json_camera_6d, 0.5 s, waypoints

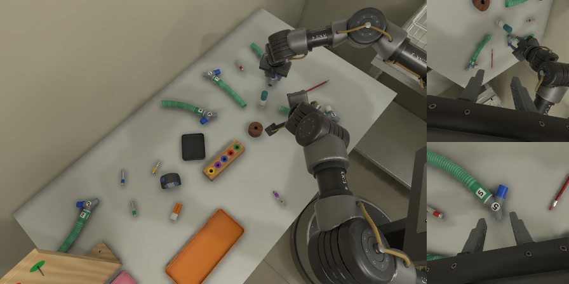R 245 -272 1223, 12 19 98, 92 36 -18, 42. L 245 -102 880, 16 -27 95, -26 -94 -22, 48. Base. Camera 1076, -1 -41 -91
{"right": {"position": [0.245, -0.272, 1.223], "rotation": [0.382, -0.915, 0.128, 0.917, 0.358, -0.178], "gripper": 0.042}, "left": {"position": [0.245, -0.102, 0.880], "rotation": [-0.952, 0.210, 0.224, -0.260, -0.940, -0.222], "gripper": 0.048}, "base": [0.000, 0.000, 0.000]}

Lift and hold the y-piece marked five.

{"right": {"position": [0.244, -0.265, 1.241], "rotation": [0.381, -0.916, 0.124, 0.918, 0.359, -0.169], "gripper": 0.042}, "left": {"position": [0.246, -0.102, 0.880], "rotation": [-0.952, 0.210, 0.224, -0.259, -0.940, -0.222], "gripper": 0.048}, "base": [0.000, 0.000, 0.000]}
